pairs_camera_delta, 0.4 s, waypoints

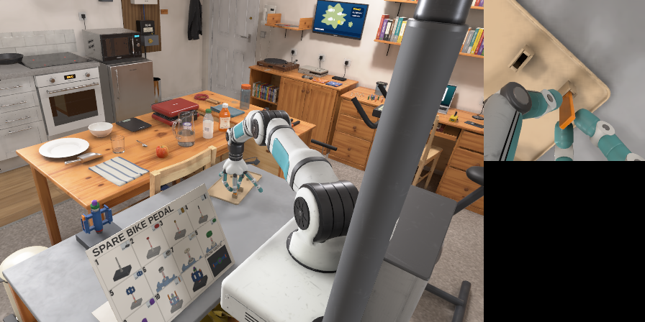R -31 120 1472, -3 89 46, -59 35 -73, 18, tips 0 -17 147, 112 -36 129, 10 14 146, -10 14 147, -111 -36 131. Base. Camera 1721, 7 -88 -47

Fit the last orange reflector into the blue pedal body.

position x=+4 y=-8 z=-7 rotation rx=+1.5 ry=-10.7 rz=-3.1 grip=+1 thumb thumb_x=+0 thumb_y=+0 thumb_z=+0 index index_x=+0 index_y=+0 index_z=+0 middle middle_x=+0 middle_y=+0 middle_z=+0 ring ring_x=+0 ring_y=+0 ring_z=+0 little little_x=-2 little_y=-1 little_z=-2 | base forward=+0 left=+0 turn_left=+0.0
